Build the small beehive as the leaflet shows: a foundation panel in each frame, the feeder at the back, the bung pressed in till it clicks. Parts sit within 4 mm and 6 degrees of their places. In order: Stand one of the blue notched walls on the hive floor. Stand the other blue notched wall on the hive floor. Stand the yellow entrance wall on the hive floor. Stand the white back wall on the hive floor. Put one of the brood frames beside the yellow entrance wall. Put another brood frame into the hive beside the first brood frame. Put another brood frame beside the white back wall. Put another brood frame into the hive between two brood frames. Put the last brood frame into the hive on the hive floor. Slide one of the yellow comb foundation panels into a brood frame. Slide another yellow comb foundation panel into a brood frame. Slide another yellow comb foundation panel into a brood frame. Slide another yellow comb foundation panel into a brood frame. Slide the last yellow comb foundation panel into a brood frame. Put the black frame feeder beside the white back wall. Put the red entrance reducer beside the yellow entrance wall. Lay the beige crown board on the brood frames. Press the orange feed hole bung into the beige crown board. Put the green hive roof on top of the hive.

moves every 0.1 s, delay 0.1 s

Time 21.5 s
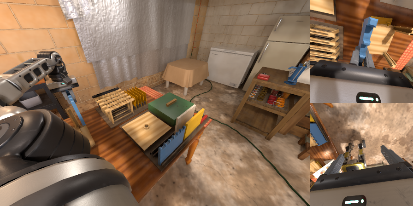C535 R592529248500600500570500428110e597487177 L391588372501600499427500432014e398544301 E546535

L480501505501493501500
L490504503501497501500
L497503501500499501500
hold
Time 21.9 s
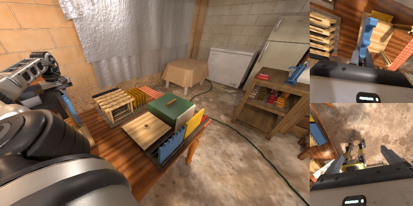C535 R592529248500600500570500428110e597487177 L384589374500600500434500425014e399542304 E546535

hold
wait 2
L501503501
L501507502501499500500
L501510502
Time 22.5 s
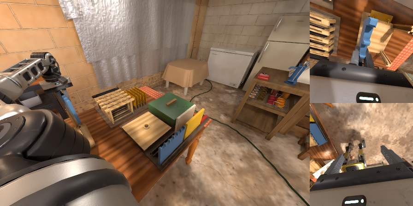C535 R592529248500600500570500428110e597487177 L384590374500600500434500425014e399542304 E546535

L501512500
L501521500
L500530500e500507501
L500536501e502510502
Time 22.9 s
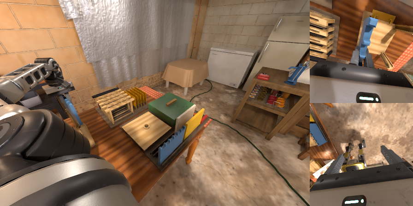C535 R592529248500600500570500428110e597487177 L384597374500600500435500424014e399543304 E546535

L500538501e503511503
L501538500
L500537500
L500535500
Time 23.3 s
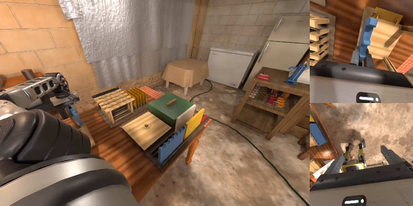C535 R592529248500600500570500428110e597487177 L384613374500600500435500424014e400547305 E546535

L500532501
L500524501
L501516500
L501511500
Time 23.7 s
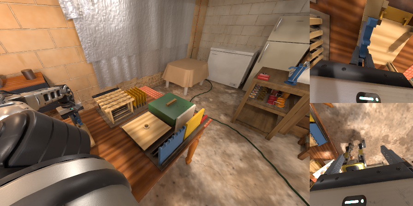C535 R592529248500600500570500428110e597487177 L384628374500600500435500424014e403550308 E546535

L500508501
hold
hold
hold
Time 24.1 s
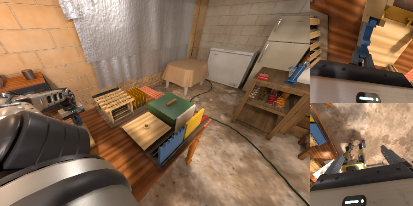C535 R592529248500600500570500428110e597487177 L384631375500600500435500424014e404551310 E546535

L500502501500500500520
hold
hold
L499500499
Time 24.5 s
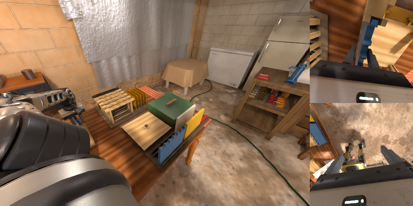C535 R592529248500600500570500428110e597487177 L384631375500600500434500424034e404552310 E546535

L499492499e497500496
L500480499e494495493
L503467499500501500506e491490489
L508456497500503500500e489489486
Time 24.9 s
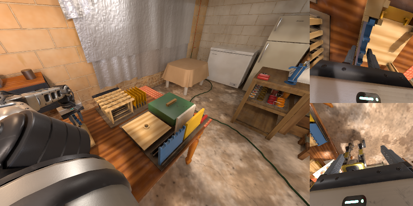C535 R592529248500600500570500428110e597487177 L384625375500600500434500425034e403551308 E546535

L520459494499507500500
L536473491499512500500
L547487488500516500500
L552496487500518500500e495502489
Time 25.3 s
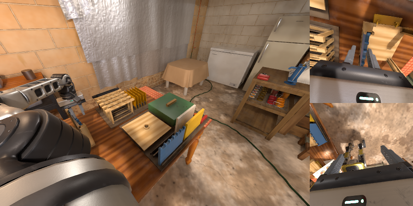C535 R592529248500600500570500428110e597487177 L396611372500600500425500434038e398547301 E546535

L553501486499518500500e498503495
L554503486499518499500e500501500
L554503486500519499500e501499503
L554502486500519499500e503497508
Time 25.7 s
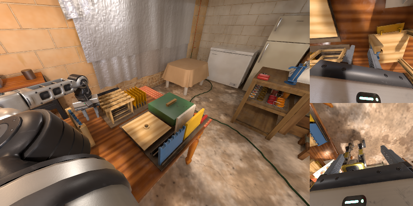C535 R592529248500600500570500428110e597487177 L419611366500600500410500457040e397547298 E546535

L554502486499518499500e505498512
L553502487499518500500e507497516
L553502487500519500500e509494520
L553502487500518499500e512494523
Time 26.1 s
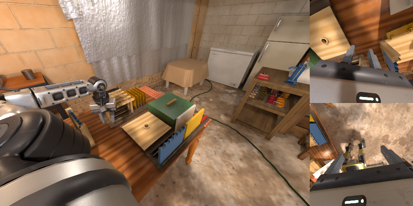C535 R592529248500600500570500428110e597487177 L442611360499600500401499484040e399546302 E546535

L553502487500518499500e515493526
L553501487500518499500e520492530
L552502486499518500500
L552502487500518500500
